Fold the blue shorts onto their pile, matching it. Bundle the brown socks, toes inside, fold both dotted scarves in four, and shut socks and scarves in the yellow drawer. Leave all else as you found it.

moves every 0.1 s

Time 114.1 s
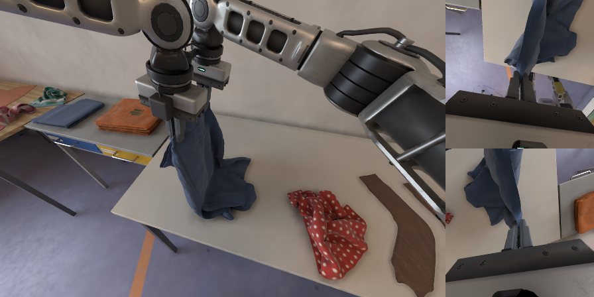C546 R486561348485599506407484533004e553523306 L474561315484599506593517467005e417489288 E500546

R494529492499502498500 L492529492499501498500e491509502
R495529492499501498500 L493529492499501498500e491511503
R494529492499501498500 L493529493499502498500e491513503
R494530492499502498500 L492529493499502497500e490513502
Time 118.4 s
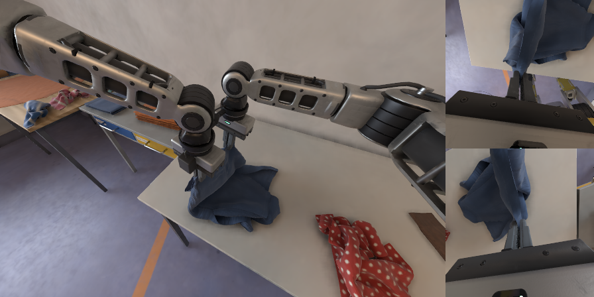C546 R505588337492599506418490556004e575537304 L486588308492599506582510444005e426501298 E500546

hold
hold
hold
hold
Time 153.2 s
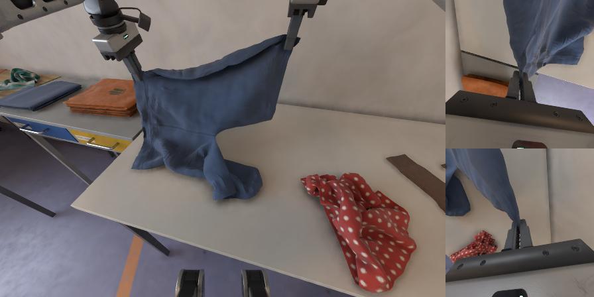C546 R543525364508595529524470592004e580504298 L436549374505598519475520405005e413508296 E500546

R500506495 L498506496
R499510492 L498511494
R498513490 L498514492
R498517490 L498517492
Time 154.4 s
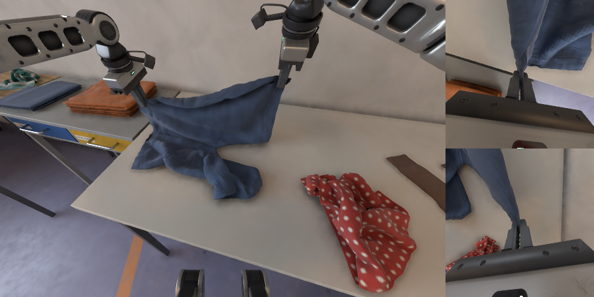C546 R542547357507595529524470592004e591515297 L434569369506598520475521405005e403516292 E500546

R502522508501500500500 L501515506
R503522512 L502514509502500500500
R505522515501500499500 L503514511503500500500
R505522518 L503514512503500499500
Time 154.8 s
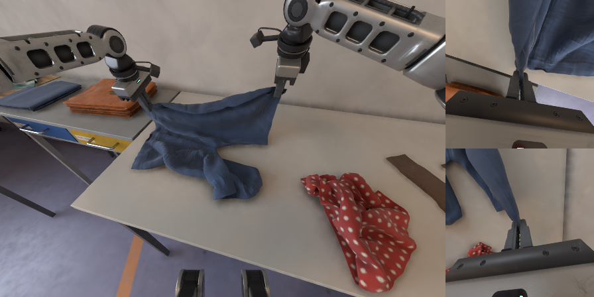C546 R543557363508595530523469592004e591520298 L435575373506597523475524406005e404520293 E500546

R505523520502500500500 L503514513502500499500
R505523521 L504514515502500499500
R506523521502500500500 L505513515503500500500e512505508
R506522521e492506504 L504513515503500500500e512504507
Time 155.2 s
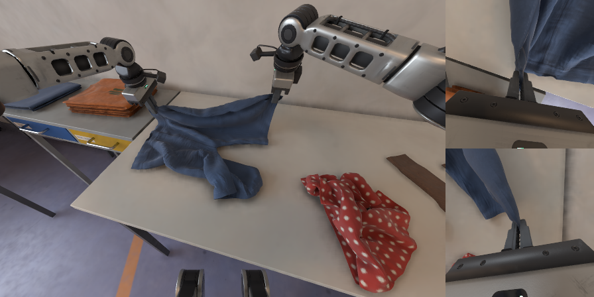C546 R546566372508595532523468592004e588525300 L437581379507596526476527407005e409523296 E500546

R505522520502500499500 L503511514503500499500
R505520519 L503512512
R504521517 L503512511502500500500
R504521515502500500500 L503512510502500500500
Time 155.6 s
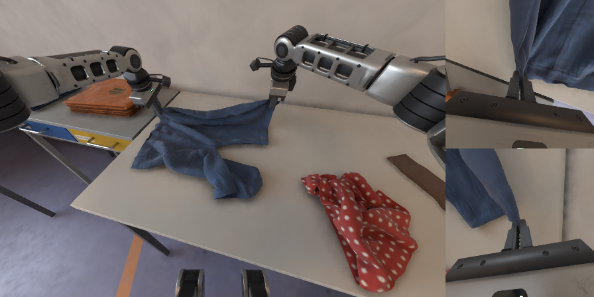C546 R548575380509594533523466591004e584528302 L438586384507596529476530408005e414526299 E500546

R504521515 L502511510
R504520514502500499500 L502511509502500499500
R504520514502501499500 L502511509
R504520514502500499500 L502510508502500500500
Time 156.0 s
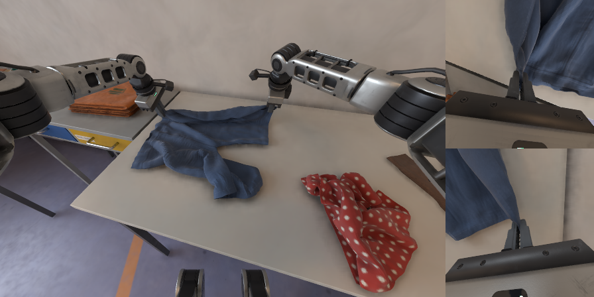C546 R550584386510593535523463590004e580533303 L439591388508595531476532408005e418530301 E500546

R504520514502500500500 L502510508
R503520513503500500500 L502510508502500500500
R503519513 L502509508
R503516512502500499500 L502507507
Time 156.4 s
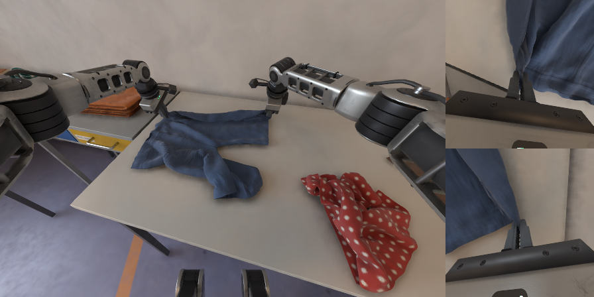C546 R551593392510592538523461589004e575537304 L440595391508594532476533409005e422533303 E500546

R502513510 L501507505501500500500
R502510507 L501505504
R501507504501500500500 L500503503
L501502501
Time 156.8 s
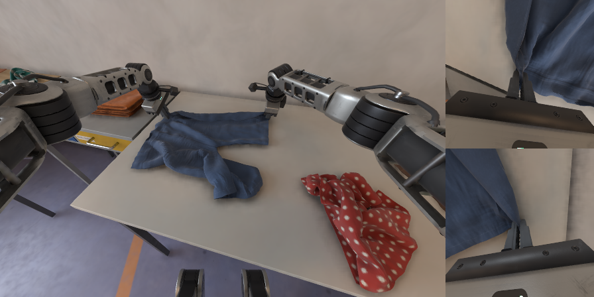C546 R551597394510591539523459589004e570539305 L441597393508594533476534409005e426535304 E500546

R501501501 L500501500
hold
R500500500
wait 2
R500500502501500500500 L500500501501500499500
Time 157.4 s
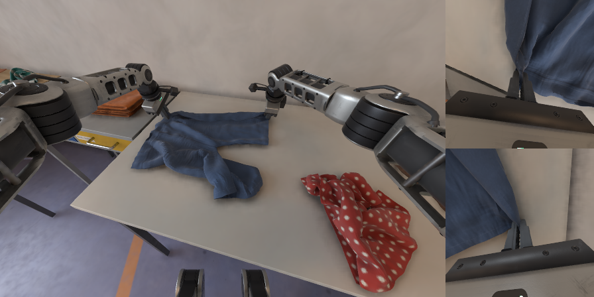C546 R552597394510591539523459589004e570540305 L441597393508594533476534409005e426535304 E500546

R501500504502500500500 L500500503502500499500
R501501506503500499500 L501501505503500499500
R502501507503500499500 L502501506503500499500
R502501509504500499500 L502500507504500499500
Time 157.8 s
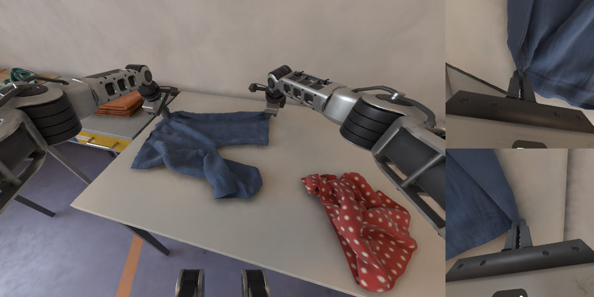C546 R552597396511590542522457587004e569540305 L441597394510593536476537410005e426536304 E500546

R503500509505500499500 L502500507505500499500
R502500509505500498500 L501500507505500499500
R502500509505500498510 L501499507504500499510
R502499509505500499505 L502499508504500499504
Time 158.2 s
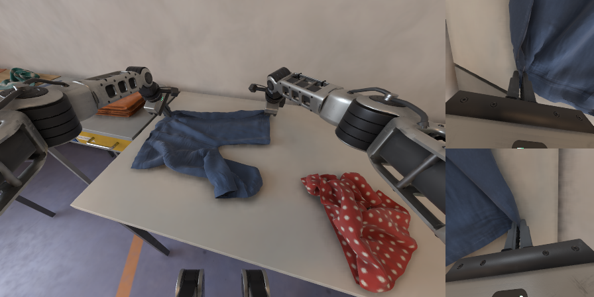C546 R553597400513586549521450584007e567541305 L442597398511590542477544413008e426536304 E500546

R503498508504500499515 L502498507504500499514
R502496508504500499500 L502496507505500499500
R501493508504500499522 L501495507505500499514
R501493507503500499500 L502494507505500499500
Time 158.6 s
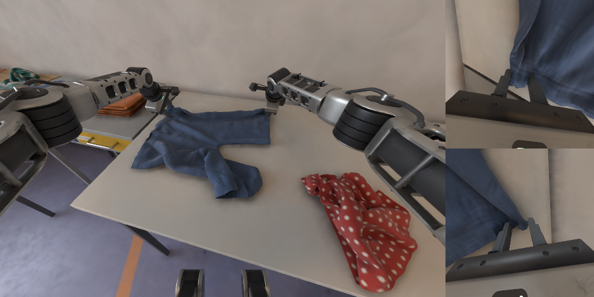C546 R554595404514583554521445581036e566541305 L443595401513587548478550416036e425537304 E500546

R502495507503500499500 L502495507504500498500
R502497508505500499500 L502497508505500498500
R503499509506500499500 L503500509506500499500
R503500510506500499500 L503500510506500499500
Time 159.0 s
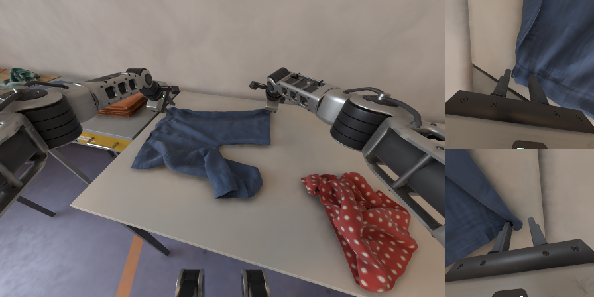C546 R555594407515580558520440577036e565541305 L443594404514583554479555420036e425537303 E500546

R503500511506500498500 L503499511506500498500
R502500511506500498500 L503499511507500498500
R502500510506500499500 L502500510507500498500
R502499509506500499500 L502500509506500498500
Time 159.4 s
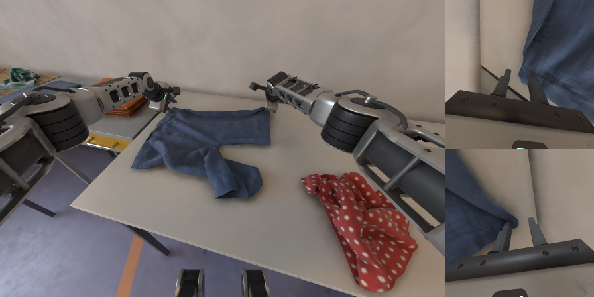C546 R556594412517573566518432571036e560542306 L445594409517577562480564426036e427540304 E500546

R502499508505500498500 L502499509506499499500
R502499506504500498500 L502499507506500499500
R501498504504500499500 L502498504504500499500
R501495502 L500495503503500499500
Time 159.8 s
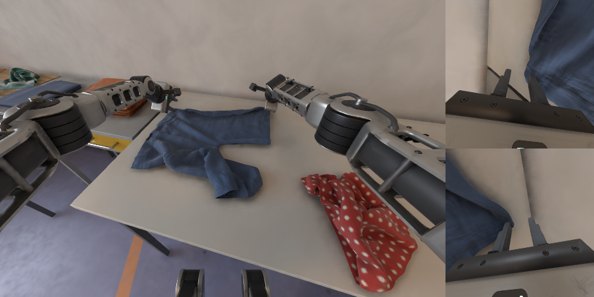C546 R557593414518568571517427566036e559543305 L446593411518571568482570431036e427541303 E500546

R501491502502500500500 L501491503
R500486502502500499500 L500488503502500500500
R501485501 L501485502
R500485501501500500500 L500485501501500499500e495489500
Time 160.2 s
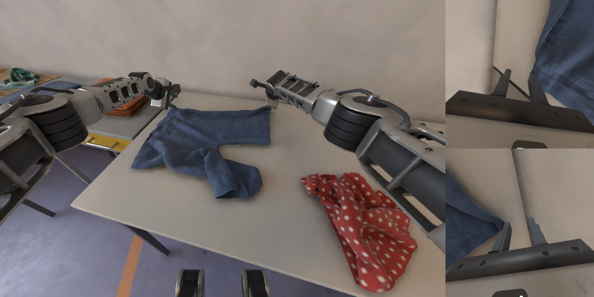C546 R557588415519566572516425564036e562541306 L446588413518569570482572433036e426539303 E500546

R500487501501500500500 L500487501501500499500
R500490500501500500500 L500490500
R500493500 L500493500
R500496500
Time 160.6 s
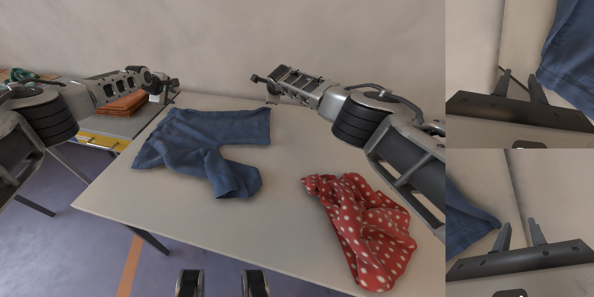C546 R557584415519565573516424563036e565539306 L446584413519568570483573434036e424536303 E500546

hold
hold
B500500499
B500500490
B500500473
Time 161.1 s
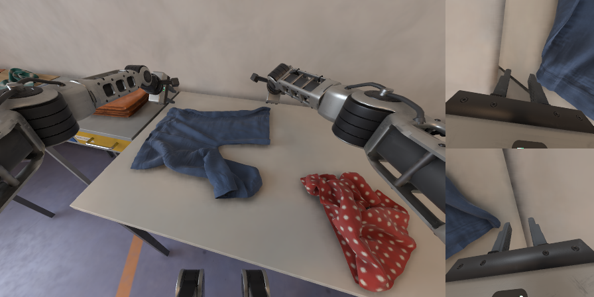C546 R557583415519566573516424563036e565539305 L446584413519568570483573434036e425536304 E500546

R502501500 L502500501 B500500455
R503501500 L503499501 B500500443
R502500500 B500500440
L501500500 B500500445
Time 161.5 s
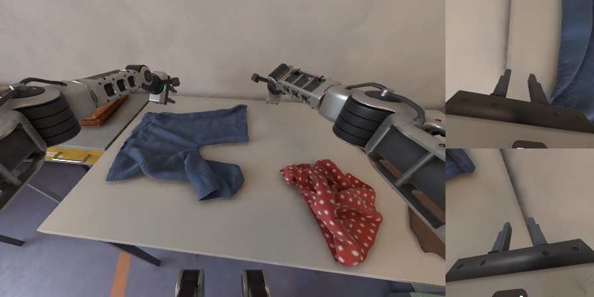C546 R558583415519566573516424564036e565539306 L446584413519568570483573434036e425536303 E500546

B500500457
L499500500 B500500475
R498500500 L498500499501500500500
R497500500 L497500499
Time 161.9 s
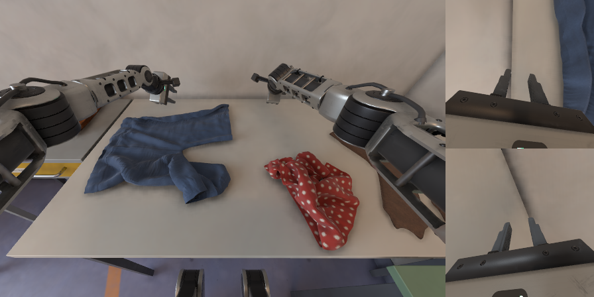C546 R557583415519566573516424564036e565539306 L446584413518568571483573434036e424536303 E500546

hold
hold
L500500500
hold
hold
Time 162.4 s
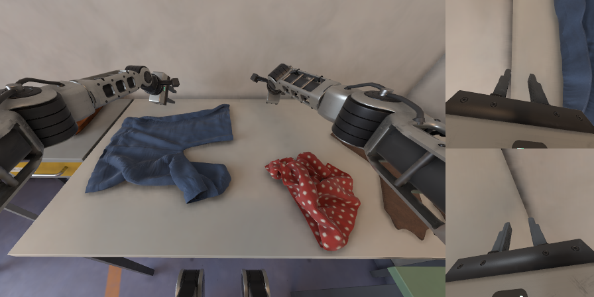C546 R557583415519566573516424564036e565539306 L446584413519568571483573434036e424536303 E500546

R496499496499499500500 L500499497499498499500
R491497491497499500503 L501498493498495497504
R486495484494498501500 L501496488498491495500
R481494478492497501500 L501496484497488493503
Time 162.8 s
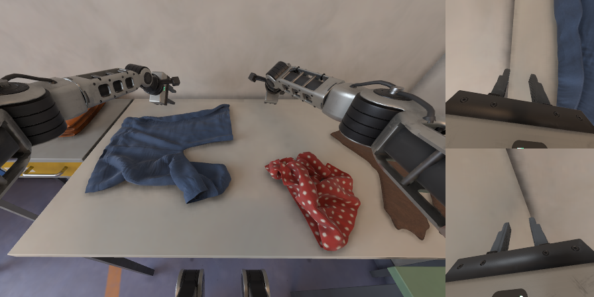C546 R553582411517569570515428567039e569538305 L446583410516569571491573432040e420533302 E500546

R478493474492496501500 L501497480495486491500
R477493473491496501503 L501497479494485490503
R477494472490496502500 L501497480495484490500
R476495472490496502500 L501498480495484490503
